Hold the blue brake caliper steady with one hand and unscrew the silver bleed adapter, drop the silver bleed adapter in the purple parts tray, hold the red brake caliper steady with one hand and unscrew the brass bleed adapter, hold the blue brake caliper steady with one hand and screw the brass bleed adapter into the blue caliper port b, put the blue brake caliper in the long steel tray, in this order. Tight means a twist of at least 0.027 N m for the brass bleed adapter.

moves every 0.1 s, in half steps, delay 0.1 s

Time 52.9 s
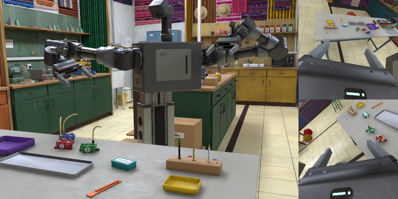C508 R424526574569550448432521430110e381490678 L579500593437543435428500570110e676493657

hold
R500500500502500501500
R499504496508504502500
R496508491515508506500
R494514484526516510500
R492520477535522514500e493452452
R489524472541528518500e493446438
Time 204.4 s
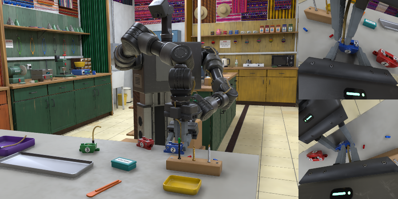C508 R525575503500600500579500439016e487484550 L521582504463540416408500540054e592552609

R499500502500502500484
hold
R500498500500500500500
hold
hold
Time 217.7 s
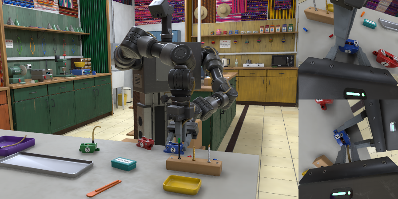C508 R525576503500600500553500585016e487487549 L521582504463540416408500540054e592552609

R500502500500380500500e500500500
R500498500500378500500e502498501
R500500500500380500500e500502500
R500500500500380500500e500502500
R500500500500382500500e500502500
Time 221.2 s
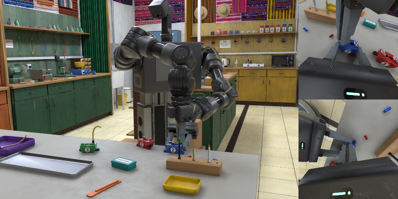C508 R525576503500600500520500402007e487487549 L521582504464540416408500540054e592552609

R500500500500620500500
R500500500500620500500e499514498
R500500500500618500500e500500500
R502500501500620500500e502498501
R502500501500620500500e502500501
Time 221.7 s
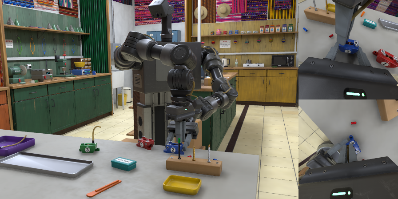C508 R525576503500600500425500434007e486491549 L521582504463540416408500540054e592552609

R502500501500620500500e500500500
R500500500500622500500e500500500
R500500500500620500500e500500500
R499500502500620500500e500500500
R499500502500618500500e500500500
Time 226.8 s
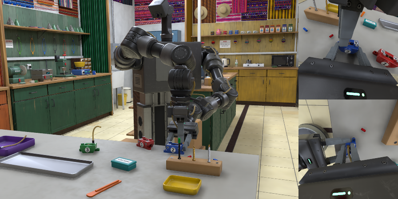C508 R525576503500600500496500400016e487487549 L521582504464540416408500540054e592552609

R502500501500380500500
R500500500500388500500
R499498502500426500500
R499498502500472500500
R500500500
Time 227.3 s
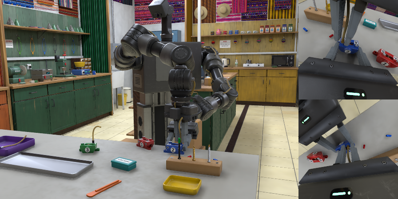C508 R525576503500600500578500437016e487485550 L521582504463540416408500540054e592552609

R500500500500500500484
R500500500
hold
hold
R500500500500508500500
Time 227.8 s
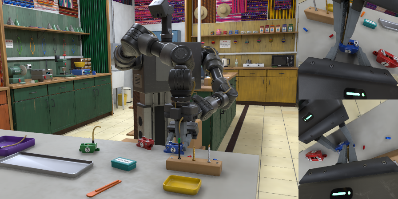C508 R525576503500600500579500439007e487485550 L521582504464540416408500540054e592552609

R500500500500546500500
R500500500500590500500
R500500500500614500500
R500500500500620500500
R500500500500620500500
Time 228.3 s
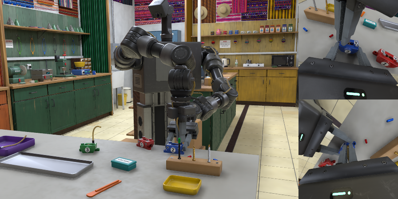C508 R525576503500600500540500408007e487488549 L521582504463540416408500540054e592552609

R500500500500620500500
R500500500500620500500e498506499
R499500502500620500500
R499500502500620500500e502498501
R499500502500618500500e500498500
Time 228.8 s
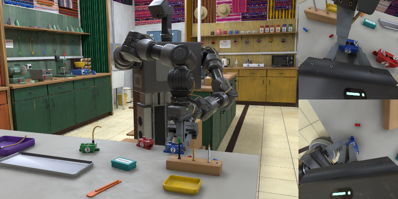C508 R525576503500600499440500420007e486492549 L521582504463540416408500540054e592552609

R500500500500620500500e504496501
R499500502502620501500e504500501
R501500502502620501500e504502501
R501500502500620500500e500500500
R502500501500620500500e500500500
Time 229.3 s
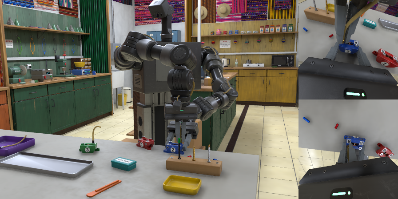C508 R525576503500600500401500511007e486492549 L521582505464540416408500540054e592552609

R502500501500618500500e502500501
R502500501500620500500e502500501
R502500501500618500500e502500501
R502500501500622500500e502500501
R502500501500620500500e502502501
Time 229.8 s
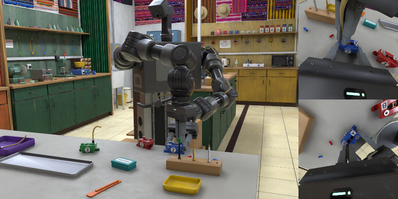C508 R525576503500600500460500592007e486491549 L521582504464540416408500540054e592552609

R502500501500620500500e500502500
R502500501501620498500e498500499
R500500500501622498500e498498499
R500500500500622500500
R500500500500620500500e500502500
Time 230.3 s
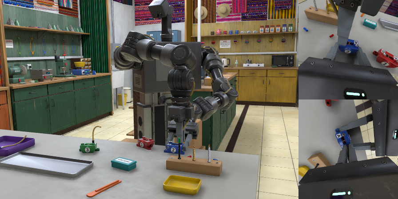C508 R525576503500600500559500581007e486491549 L521582504464540416408500540054e592552609

R500500500500612500500e502498501
R499500502501572498500
R502500501501530498500
R500500500500506500500
hold
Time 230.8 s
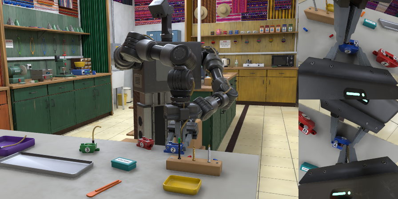C508 R525576503500600500598500520007e486492548 L521582504463540416408500540054e592552609

hold
R500500500500500500514
R500500500500500500511
hold
hold
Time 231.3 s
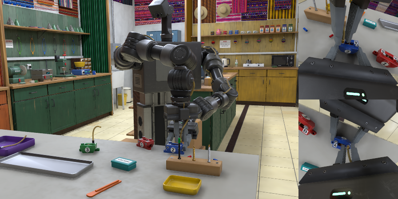C508 R525576503500600500598500520018e486492549 L521582504464540416408500540054e592552609

R500496500500500500506
R500490500
R500476500500500500514
R499458502
R502444501e502456509 L500500500500500500526
R500438500e505446512
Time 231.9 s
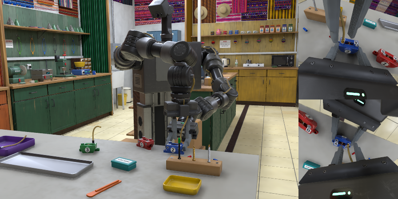C508 R525572503500600500598500520033e486489549 L521582504463540416408500540054e592552609

R500442500e502452513
R499458502
R499478502500476500500 L503498505
R501490498500432500500 L506494514
R500496500500396500500 L514488531
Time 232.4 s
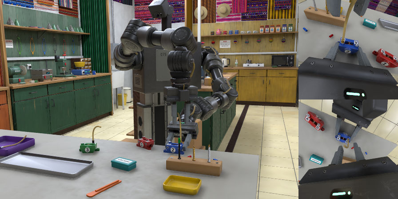C508 R525560503500600500597500525033e487480551 L521582505463540416408500540060e592552609

R501498502502382501500 L523482550
R501498502500380500500 L529474567505498497500
R502500501500378500500e503492503 L531468580512498495500
R500500500500384500500 L529462586519496493500
R498500499500388500500e501504498 L529458587525496493500
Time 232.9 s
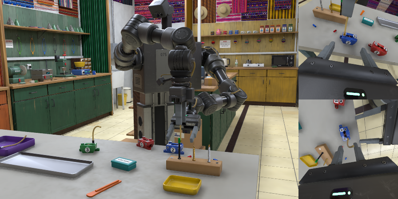C508 R525559504500600500533500594033e487476553 L526577518465543417408500539080e605556613

R500500500500394500500 L526456582526494491500
R500500500500402500500e498504499 L523460571524494490500
R500500500500412500500 L518468559521496492500
R498500499498430499510e496504499 L517474549519496493500e446482476
R499500502497460503500 L510476536514498494500e500420450
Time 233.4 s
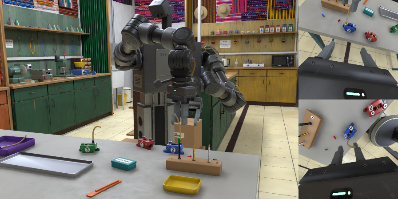C508 R525560503500600500448500585033e488476553 L533567538472560426406500535080e602559615

R498500506493480504519 L510484524510496495500e542384441
R498500508490484507500 L511496512e538416463
R497502510485482510510
R495502511482478513500
R494502513482476513509
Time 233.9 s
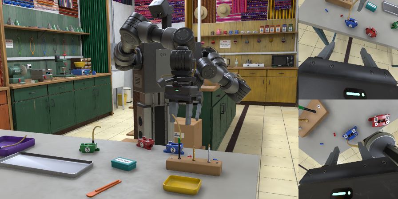C508 R525560505495600493428502569061e486474553 L535564543475566429406500533080e606544606

R494502513482476513500 L499500502
R497502512481476515508e497490503
R497500512481476515500
R499502512482478513500
R497502512482480511500 L500500500
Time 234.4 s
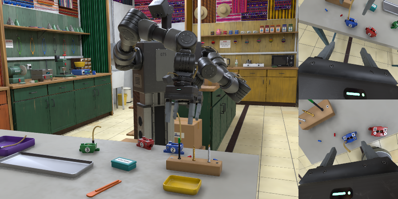C508 R524560508487596474415502552078e484470554 L535564543475566429406500533080e606544606

R497502510487482511500
R498500508491486508500
R499500504494492505503
hold
hold
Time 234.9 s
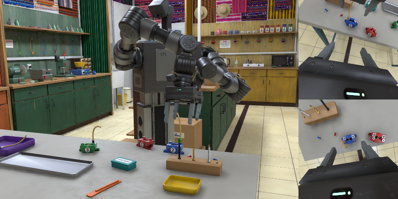C508 R523561510484591462408500540080e485468555 L535564543475566429406500533080e606544606

hold
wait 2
R499508498
R497522495
R493542490e496540484
R490560485e493554479
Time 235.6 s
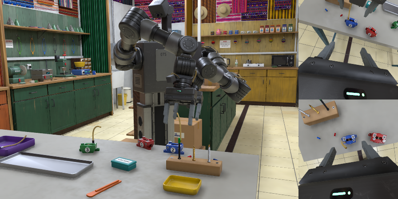C508 R523562509484591462408500540081e485469554 L535564543475566429406500533080e606544606

R489570480e494564477
R491568481e492566479
R490558483500502500500e494558484
R492548485e499544489
R495532488
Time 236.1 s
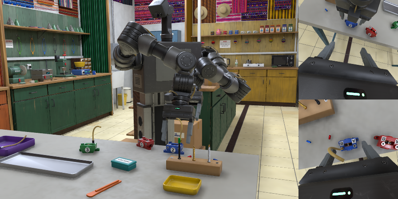C508 R520578505483591463408500540081e484484550 L535564543475566429406500533080e606544606

R498518493
R499506498
hold
hold
R502500501498500499460
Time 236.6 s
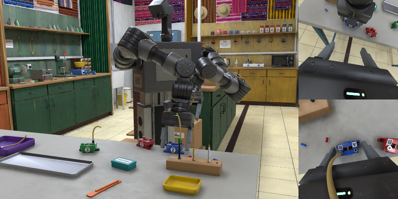C508 R519583503483591462409500541081e484488549 L535564543475566429406500533080e606544606

R502500501498500499460
R500500500500500500460
R500498500500500500460
R500498500500500500460
R500498500500500500490
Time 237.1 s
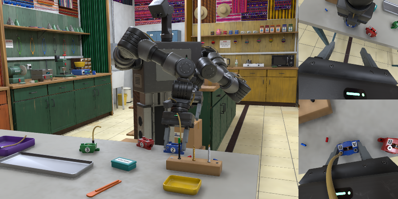C508 R519583503483591462409500540055e484488549 L535564543475566429406500533080e606544606

R500498500500500500490
R500500500500500500490
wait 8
R498490499
R492478498
R486458492
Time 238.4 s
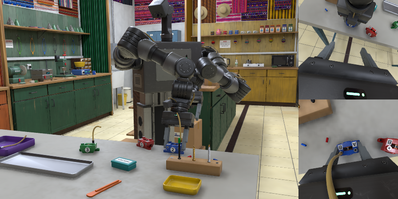C508 R519582503483591462409500540055e484487549 L535565543475566429406500533080e606544606

R475448486
R455446477
R437456467
R417472455
R404486450e422508496
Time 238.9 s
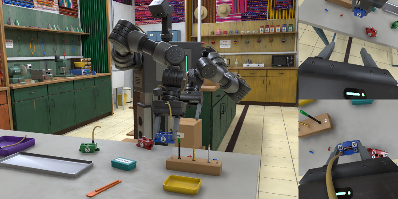C508 R509571497483591462409500540055e475480549 L535564543475566429406500533080e606544606

R397492445e418518497
R397494445e423522499
R399494446e433518501
R397494445e437524503
R396494449e438524505
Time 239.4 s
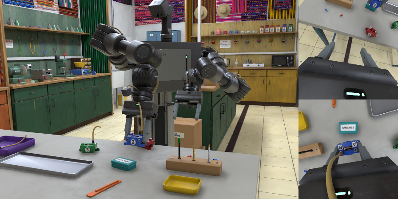C508 R483569483483591462409500540055e456484549 L535564543475566429406500533080e606544606

R393496453
R391498458498498501500
R394498463498496501500e447522510
R392500469
R396506478500498500500
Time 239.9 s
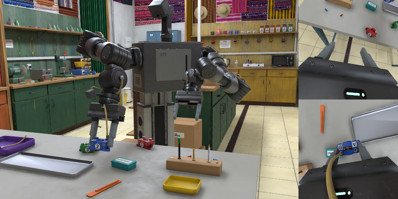C508 R456569472484591462408500539055e442489551 L535565543475566429406500533080e606544606

R401514488
R405518498
R413520504
R423520507
R444516507
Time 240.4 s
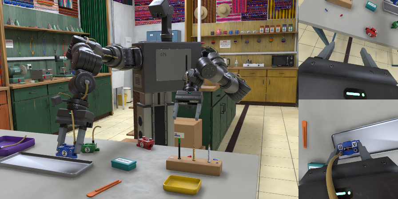C508 R432573470484591462408500538055e430494554 L535564543475566429406500533080e606544606

R465508505
R485502502
hold
hold
hold
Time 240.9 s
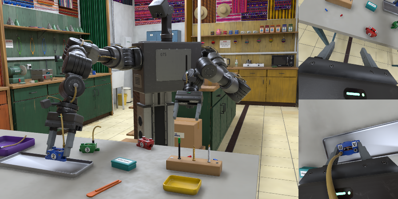C508 R426575471484591462408500538055e426496556 L535564543475566429406500533080e606544606

hold
R500504500
R502510501
R501520502
R502524501
R499526502
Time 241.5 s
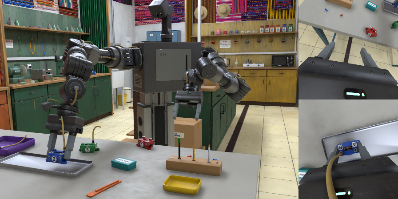C508 R426578471484591462408500538055e426497556 L535564543475566429406500533080e606544606

R500520500
R500512500
R500508500500500500519
hold
hold
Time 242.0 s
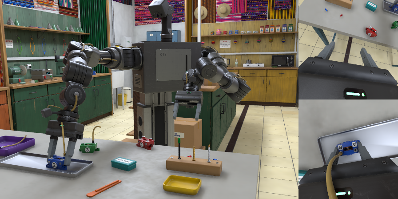C508 R426582471484591461408500538055e427500555 L535564543475566429406500533080e606544606

hold
hold
hold
hold
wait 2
R503488505
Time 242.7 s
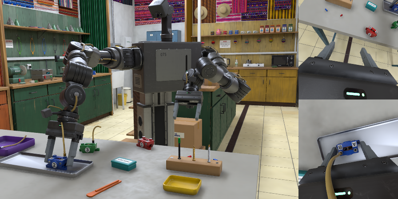C508 R426582471484591462408500538074e427500555 L535564543475566429406500533080e606544606

R504476507
R506454514
R507436519500500500504
R510418522
R514412525500500500506
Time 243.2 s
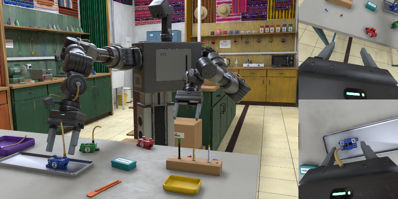C508 R427572474484591461408500538076e423495557 L535564543475566429406500533080e606544606

R527420531501502498500
R542436535502506499500
R564462545502512499500
R582482555502514501500
R593496560502516501500e527476491
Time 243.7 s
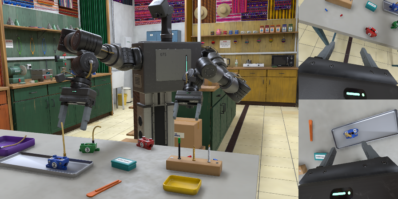C508 R437556483483591463410501543080e420485561 L535564543475566429406500533080e606544606

R596500563502516499500e541464487
R596502565504518499500e550460485
R598502566504518499500e561458484
R596502565502518499500e569456484
R596502565502518499500e575456486
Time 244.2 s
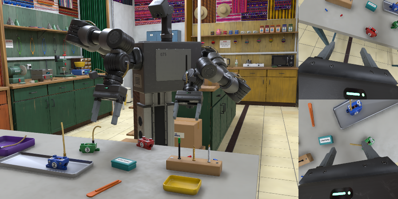C508 R461556498478592466417500556080e430477558 L535565543475566429406500533080e606544606

R596500565502516499500e582456488
R598502566505516497500e590458491
R596502565505518497500e597456497
R594504563502518499500e595470496
R585510558502516499500e585486495
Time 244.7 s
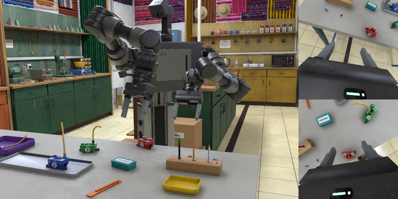C508 R484557515474593472426500568080e450466556 L535564543475566429406500533080e606544606

R571516550502514499500e574494496
R549518533502510499500e556494500
R531518521502506499500e539496501
R514512510
hold
